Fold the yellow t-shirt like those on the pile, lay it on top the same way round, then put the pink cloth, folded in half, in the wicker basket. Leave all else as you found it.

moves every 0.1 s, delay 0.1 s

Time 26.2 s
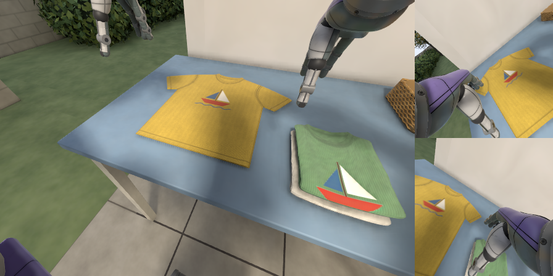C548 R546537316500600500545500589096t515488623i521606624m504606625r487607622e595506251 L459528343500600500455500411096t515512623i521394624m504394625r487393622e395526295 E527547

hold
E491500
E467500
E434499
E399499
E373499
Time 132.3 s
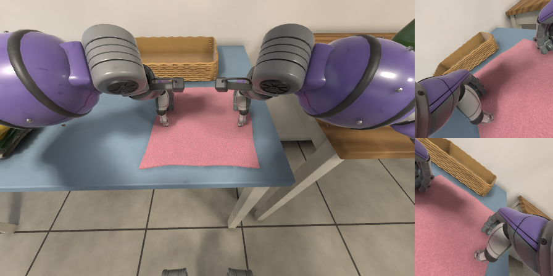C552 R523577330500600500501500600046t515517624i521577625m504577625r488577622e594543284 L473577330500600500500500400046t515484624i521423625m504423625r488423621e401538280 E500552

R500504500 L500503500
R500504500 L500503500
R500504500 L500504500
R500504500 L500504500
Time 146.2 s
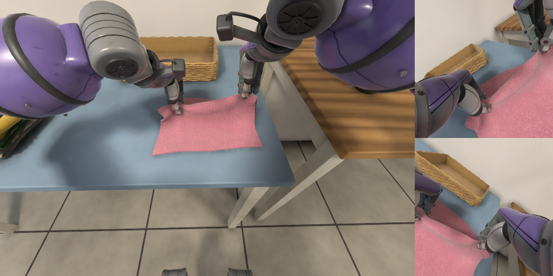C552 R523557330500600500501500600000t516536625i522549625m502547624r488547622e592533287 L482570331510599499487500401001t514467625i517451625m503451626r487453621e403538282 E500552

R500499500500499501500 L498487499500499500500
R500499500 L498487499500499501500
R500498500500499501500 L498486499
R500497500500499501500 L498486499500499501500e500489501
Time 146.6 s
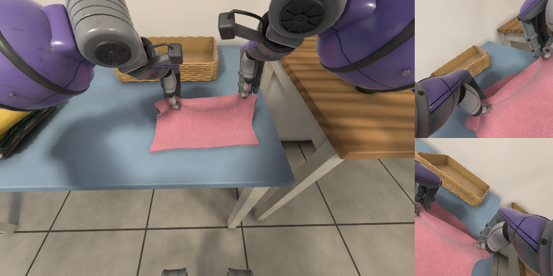C552 R523557330500600500500500600000t516536625i522549625m502547624r488547622e593534287 L481566331510599499489500401001t514467625i517451625m503451626r487453621e403536282 E500552

R501497501500498501500 L497486499500498500500
R501496501 L498486499
R500495500499499501500 L498486499500499501500
R499494500500499501500 L499485500500499501500
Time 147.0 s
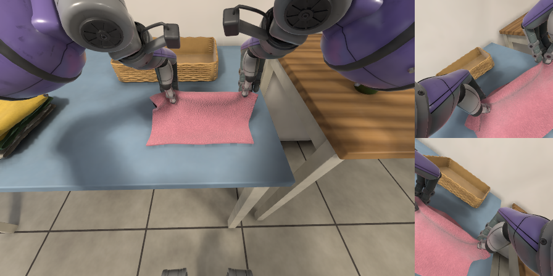C552 R523556330498600500498500600000t516536625i522549625m502547624r488547622e593533287 L480560330510600499491500400001t514467625i517451625m503451626r487453621e404532283 E500552

R500493500500498501500 L499484500
R501492501 L500484500
R500491501500499501500 L500484500
R500491501 L500485501
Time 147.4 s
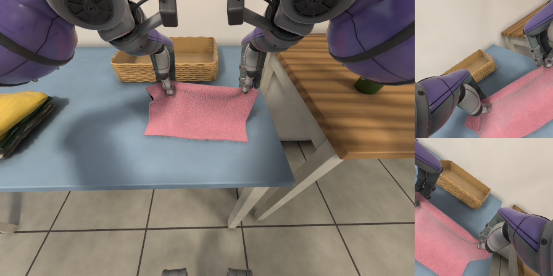C552 R523553330497600500496500600000t516536625i522549625m502547624r488547622e593532286 L480554330509600499492500400001t514467625i517451625m503451626r487453621e404530283 E500552

R500490501 L499485500
R500488501500499500500 L500485500
R500487500 L500485500
R501486501500499501500 L500486500
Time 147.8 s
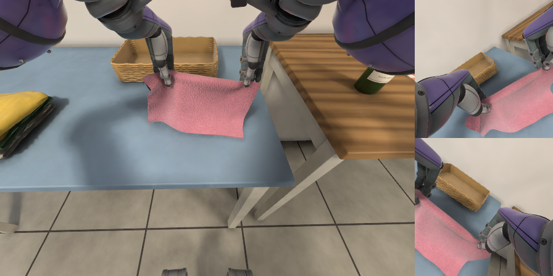C552 R523548331496600500495500600000t516536625i522549625m502547624r488547622e593530287 L480547330509600499492500400001t514467625i517451625m503451626r487453621e406526284 E500552

R501486501 L500486500
R501486501 L500487500
R500486501500499500500 L499487500
R500486501 L499487500
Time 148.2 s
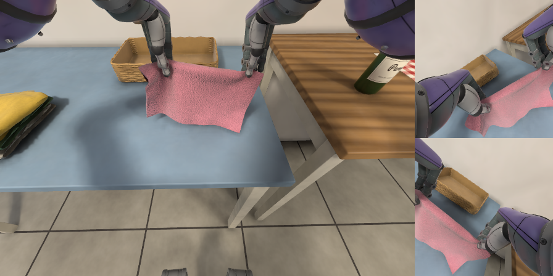C552 R523543331496600500494500600000t516536625i522549625m502547624r488547622e592528287 L480542330509600499492500400001t514467625i517451625m503451626r487453621e407524285 E500552

R500487501 L500488500e501491500
R500488501500500501500 L500489500
R500489501 L500491500
R500492500 L500494500
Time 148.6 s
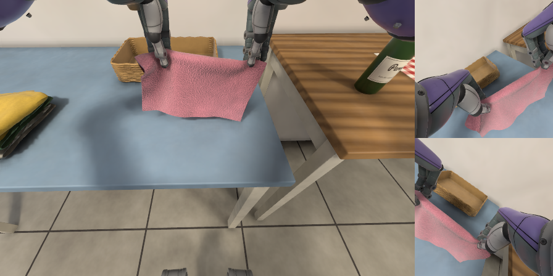C552 R523538331495600500493500600000t516536625i522549625m502546624r488547622e591525288 L480538330509600499492500400001t514467625i517451625m503451626r487453621e407521285 E500552

R500497500
hold
hold
hold
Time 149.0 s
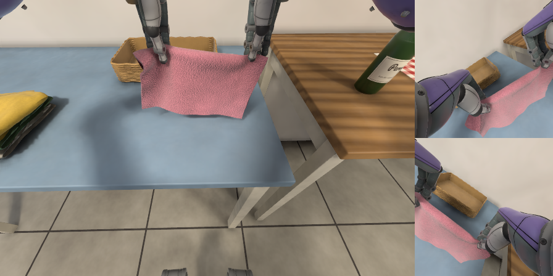C552 R523536331494600500493500600000t516536625i522549625m502546624r488547622e591524288 L480536330509600499492500400001t514467625i517451625m503451626r487453621e407520285 E500552

hold
hold
hold
hold
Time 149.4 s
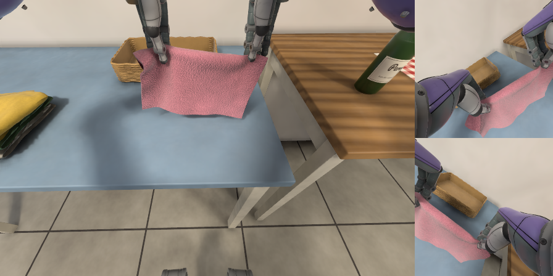C552 R523536331495600500493500600000t516536625i522549625m502546624r488547622e591524288 L480536330509600499492500400001t514467625i517451625m503451626r487453621e407520285 E500552

hold
hold
R501497501 L500497501
R501494502 L500494502
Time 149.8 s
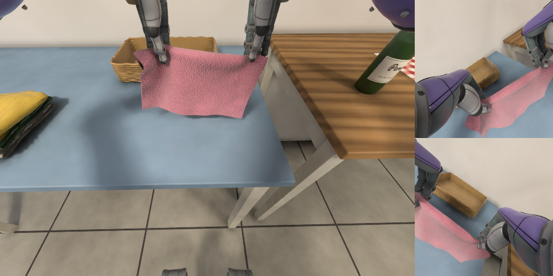C552 R523536331495600500493500600000t516536625i522549625m502546624r488547622e591524288 L480536330509600499492500400001t514467625i517451625m503451626r487453621e408520285 E500552

R500491503501499500500e500490499 L500492503501500500500
R500489503e501486498 L500491504
R500487504502500500500e501486498 L499489504502500500500
R500486504e499487499 L500488504
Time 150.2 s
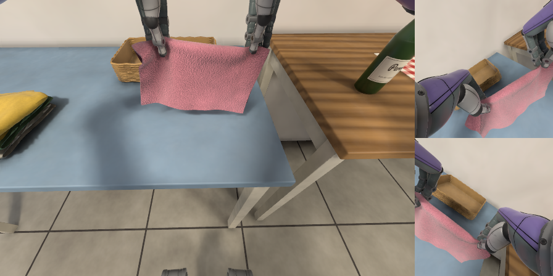C552 R523532332495600501492499600000t516536625i522549625m502546624r488547622e591521288 L480533332509600500492501400001t514467625i517451625m503451626r487453621e408518286 E500552

R499485504502500500500e499488499 L500487505502499500500
R500484505 L500486505
R500485505501500500500 L500487505502500500500
R500484505502500500500 L500486505
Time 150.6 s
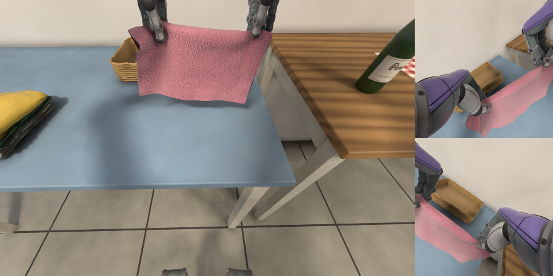C552 R523524335495600503493497600000t516536625i522549625m502547624r488547622e589514288 L480526334509600503492504400001t514466625i517451625m503451626r487453621e410515286 E500552

R500486505 L500487505502500500500
R500485505502499500500 L500487504
R500486504 L500488504
R500488503502500500500 L500490504501500500500
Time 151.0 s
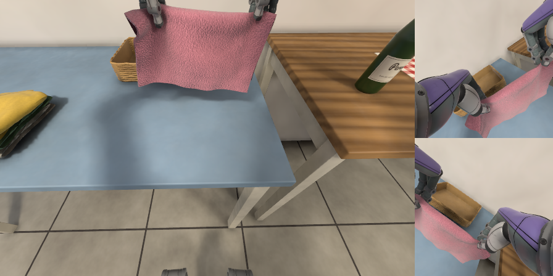C552 R523519336495600505492495600000t516537625i522549625m502547624r488547622e588512288 L480522335509600504492505400001t514466625i517450625m503451626r487453621e411513287 E500552

R500490503 L500492504
R500493502 L500493502502500500500
R500496502
hold
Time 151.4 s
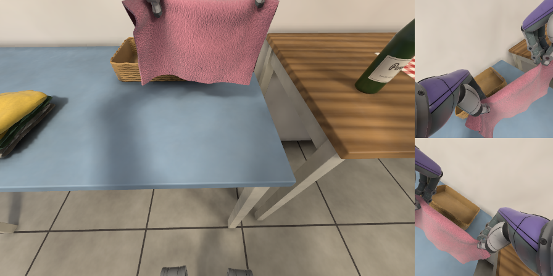C552 R523516338495600506492493599000t516537625i522549625m502547624r488547622e587510288 L480518337509599506492507401001t514466625i517450625m503451626r487453621e413511287 E500552

L499500501
R500500500
hold
B502501500
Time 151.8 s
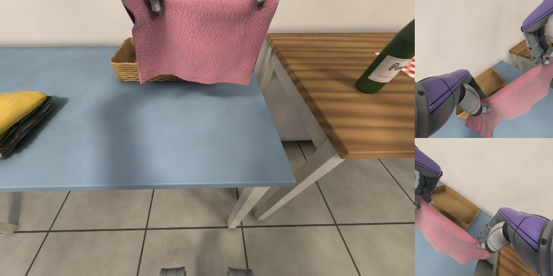C552 R523515338495600506492493599000t516537625i522549625m502547624r488547622e587510288 L480518337509599507492507401001t514466625i517450625m503451626r487453621e413511287 E500552

B507506501
B515513501
B523521502
B530527503
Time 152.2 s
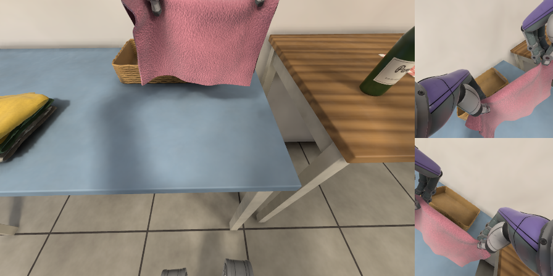C552 R522515338494600507492493599000t516537625i522549625m502547624r488547622e587510288 L479518337509599507492507401001t514466625i517450625m503451626r487453621e413511286 E500552

L499501501 B535531503
B539534503
B540535503
B539534504
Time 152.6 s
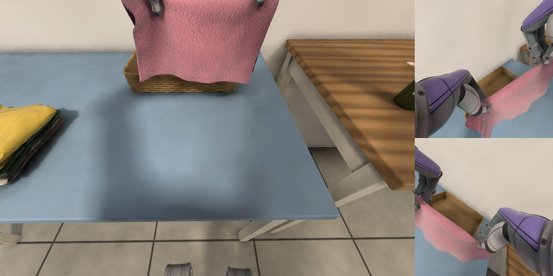C552 R523515338495600506492493599000t516537625i522549625m502547624r488547622e589510286 L480518337509599507492507401001t514466625i517450625m503451626r487453621e415511285 E500552

B535532503
B531527503
B525522502
B517515502
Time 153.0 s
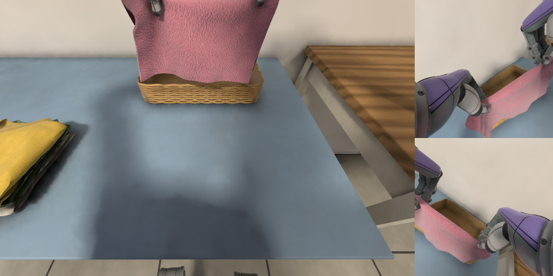C552 R523515338495600506492493599000t516537625i522549625m502547624r488547622e587510288 L480518337509599506492507401001t514466625i517450625m503451626r487453621e413511287 E500552

B508507501
L502498497500500500500
L502498498
hold
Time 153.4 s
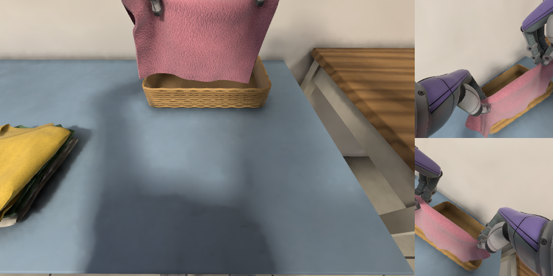C552 R523515338495600506492493599000t516537625i522549625m502547624r488547622e586510289 L480518337509599506492507401001t514466625i517450625m503451626r487453621e412511287 E500552

hold
hold
hold
hold
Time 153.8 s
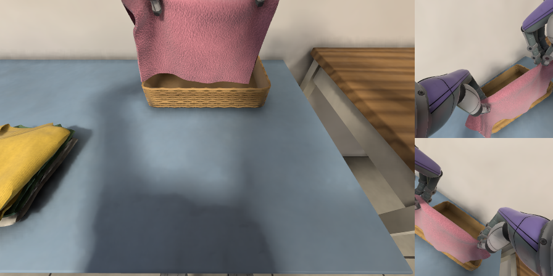C552 R523515338495600506492493599000t516537625i522549625m502547624r488547622e587510288 L480518337509599506492507401001t514466625i517450625m503451626r487453621e413511287 E500552

hold
hold
hold
hold
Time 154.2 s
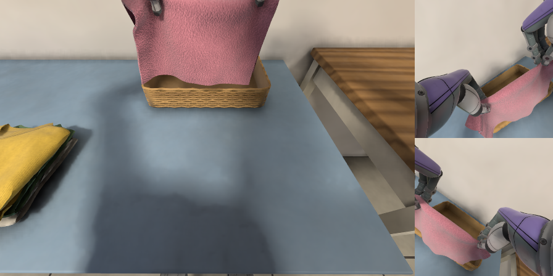C552 R523515338495600506492493599000t516537625i522549625m502547624r488547622e587510288 L480518337509599506492507401001t514466625i517450625m503451626r487453621e413511287 E500552

hold
hold
hold
hold
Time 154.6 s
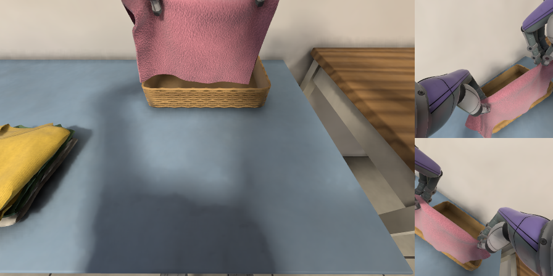C552 R523515338495600506492493599000t516537625i522549625m502547624r488547622e587510288 L480518337509599506492507401001t514466625i517450625m503451626r487453621e413511287 E500552

hold
hold
hold
hold
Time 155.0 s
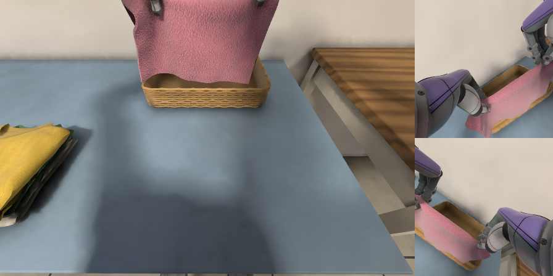C552 R523515338495600506492493599000t516537625i522549625m502547624r488547622e587510288 L480518337509599506492507401001t514466625i517450625m503451626r487453621e413511287 E500552

hold
hold
hold
hold
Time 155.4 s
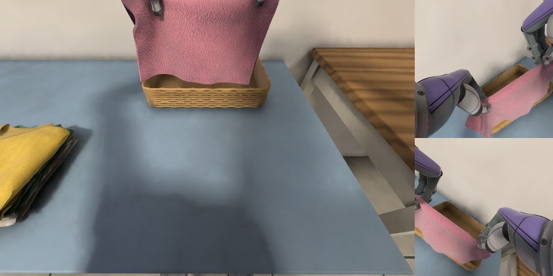C552 R523515338495600506492493599000t516537625i522549625m502547624r488547622e587510288 L480518337509599506492507401001t514466625i517450625m503451626r487453621e413511287 E500552

hold
hold
hold
hold
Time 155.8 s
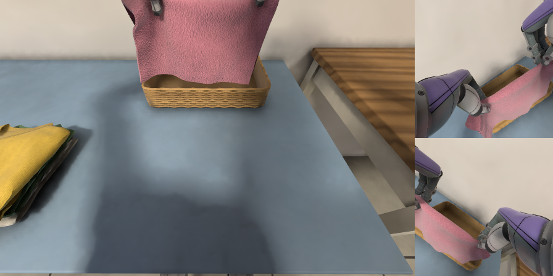C552 R523515338495600506492493599000t516537625i522549625m502547624r488547622e587510288 L480518337509599506492507401001t514466625i517450625m503451626r487453621e413511287 E500552

hold
hold
hold
hold
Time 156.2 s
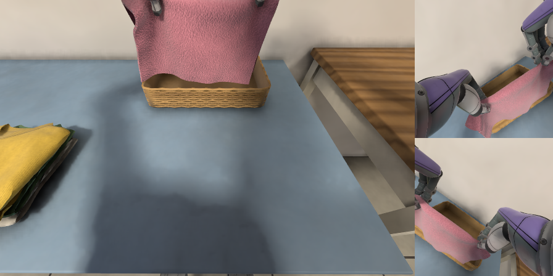C552 R523515338495600506492493599000t516537625i522549625m502547624r488547622e587510288 L480518337509599506492507401001t514466625i517450625m503451626r487453621e413511287 E500552

hold
hold
hold
hold
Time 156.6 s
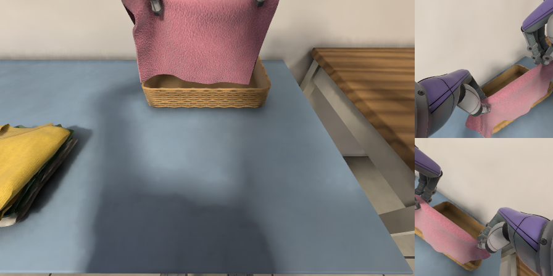C552 R523515338495600506492493599000t516537625i522549625m502547624r488547622e587510288 L480518337509599506492507401001t514466625i517450625m503451626r487453621e413511287 E500552

hold
hold
hold
hold
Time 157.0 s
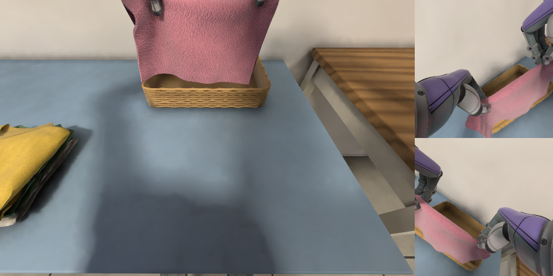C552 R523515338495600506492493599000t516537625i522549625m502547624r488547622e587510288 L480518337509599506492507401001t514466625i517450625m503451626r487453621e413511287 E500552

hold
hold
R500500503 L500500503
R501500506501500500500 L501500506
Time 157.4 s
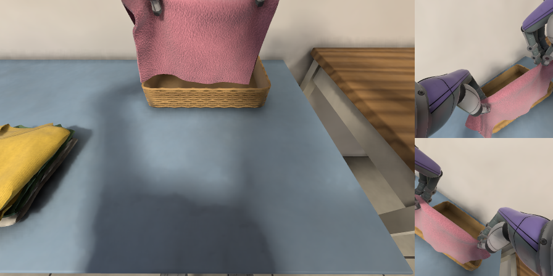C552 R523515338495600506492493599000t516537625i522549625m502547624r488547622e587510289 L480518337509599506492507401001t514466625i517450625m503451626r487453621e413511287 E500552

R501500509 L501500509501500500500
R502500511501500500500 L501500511
R501500513502500500500 L502500513502501500500
R502501515502501500500 L502501515502501500500
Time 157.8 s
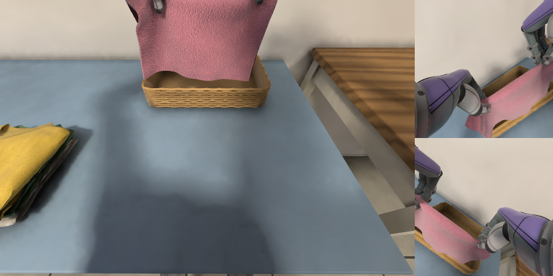C552 R523515342495600507492492599000t516537625i522549625m502547624r488547622e586510289 L480518341509599507492508401001t514466625i517450625m503451626r487453621e414511288 E500552

R502501516502501500500 L502501517502501499500
R502501518503501501500 L502501519503500499500
R502501520 L502501520503500500500
R503502521503500500500 L503502521503501500500
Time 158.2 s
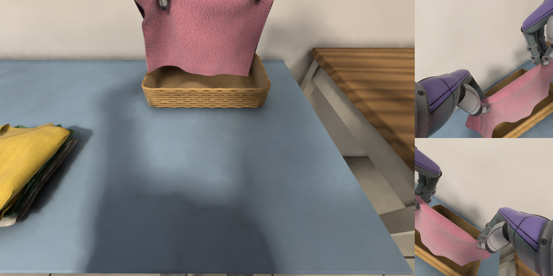C552 R524516349494599511494489599000t516537625i522549625m502547624r488547622e585511290 L481518348510599510491511401001t514466625i517450625m503451626r487453621e416512289 E500552

R503502522503501500500 L502503523503501499500
R503502522503501500500 L502503523503500499500
R502502522503501500500 L502503523503500500500
R502503523504500500500 L503503523503501500500
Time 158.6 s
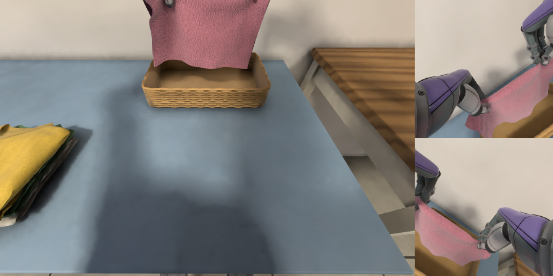C552 R525517359494599514495485599000t516537625i522549625m502547624r488547622e582512291 L482520359510599514490515402001t514466625i517450625m503451626r487453621e420514292 E500552

R502504523504500501500 L502504523504501500500e506502503
R502505522503500501500e496501502 L502505523504500499500e506501503
R502506522503501500500 L501506523
R502507522503500500500 L501507523503500500500
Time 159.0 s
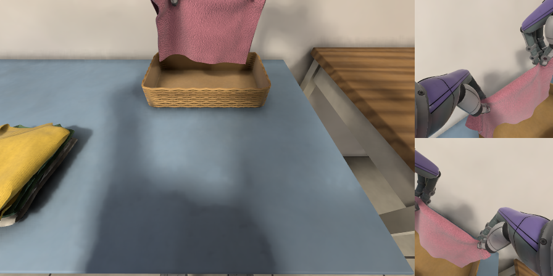C552 R526518367494598518495482598000t516537625i522549625m502547624r488547622e580514292 L483521367511598518490519402001t514466625i517450625m503451626r487453621e423514293 E500552

R501510522503500500500 L501510522503500500500
R501511521503500500500 L500510521503500499500
R500512520503500500500 L500511520503500499500
R500512519503500500500 L499512519503500500500
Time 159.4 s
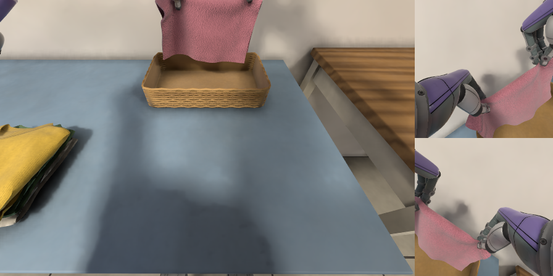C552 R526522376494597522495478597000t516537625i522549625m502547624r488547622e577515294 L483525376511597521489522403001t514466625i517450625m503451626r487453621e426516295 E500552

R500511518 L500512518503500500500
R499512516502500500500 L500511517
R499512515503500500500 L499512515502500499500
R500510513 L499511513502500500500
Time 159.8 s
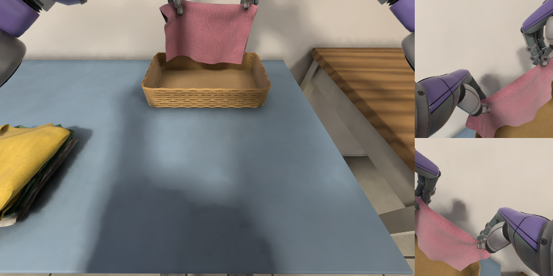C552 R526527384494597524495475597000t516537625i522549625m502547624r488547622e574518296 L483530384511597523489525404001t514466625i517450625m503451626r487453621e429519296 E500552

R500509511 L499510511502500500500
R500508509502500500500 L500508510
R500507508 L499507508501499500500
R500505506 L499505506
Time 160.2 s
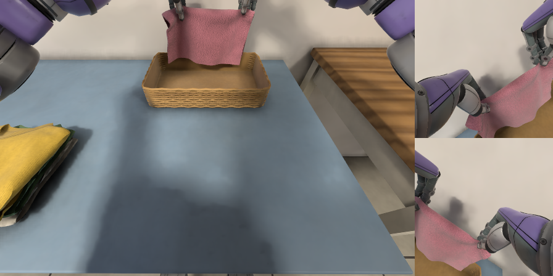C552 R526531389494596527495473596000t516537625i522549625m502547624r488547622e572520297 L483534389511596525490527404001t514466625i517450625m503451626r487453621e432521297 E500552

L500502503501500500500
R500501501
hold
hold
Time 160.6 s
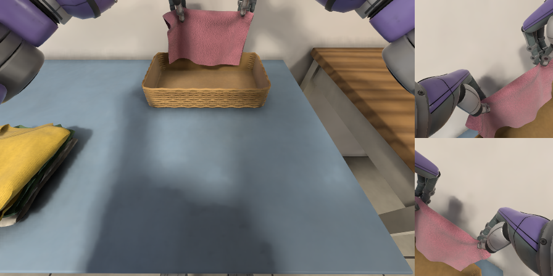C552 R526532390494596527495472596000t516537625i522549625m502547624r488547622e572521297 L483535390511596526490527404001t514466625i517450625m503451626r487453621e432522297 E500552

hold
hold
hold
hold
